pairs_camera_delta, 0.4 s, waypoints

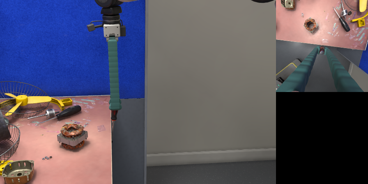R -91 39 1251, 2 93 36, -9 -36 93, 26. Camera 1363, 0 -93 -36

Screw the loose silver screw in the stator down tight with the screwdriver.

position x=-14 y=-20 z=-10 rotation rx=+0.0 ry=-0.4 rz=+0.6 grip=-24
